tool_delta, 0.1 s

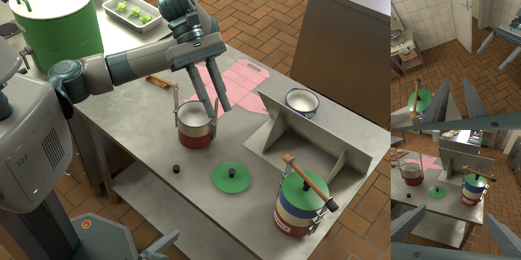R 16 811 340, 46 56 69, 83 0 -55, 128. L 57 636 607, 37 63 -68, -88 1 -47, 30. Base. Camera 1163, 0 76 65, 100 -1 0

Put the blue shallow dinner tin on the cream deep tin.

R500500500500500500500 L471460461509501492510 B500500500
